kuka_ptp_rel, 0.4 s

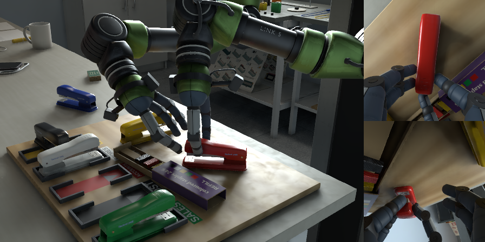R joints -1 8 91 51 -95 154, 441 -81 802, -53 37 -76, -65 -76 8, 54, tips 0 -36 146, 12 35 147, -12 35 146. L joints -43 10 98 -39 -106 -105, 432 -23 809, -9 1 -100, 70 71 -6, 24, tips 0 22 145, 12 -19 147, -12 -19 147. Torso joints 588. Camera 873 525 1160, -54 -74 -40, -80 59 -1

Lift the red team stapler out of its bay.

R: PTP_REL {A1 -0.88, A2 -0.91, A3 -0.64, A4 -0.15, A5 1.65, A6 -0.64}
R: GRIP(54.7)
L: PTP_REL {A1 0.57, A2 -2.63, A3 3.46, A4 2.93, A5 8.06, A6 -7.91}
L: GRIP(42.7)
L: SET_thumb({thumb_x 0.0, thumb_y 7.5, thumb_z 1.3})
L: SET_index({index_x 0.0, index_y -10.3, index_z 0.2})
L: SET_middle({middle_x 0.0, middle_y -10.1, middle_z 0.2})
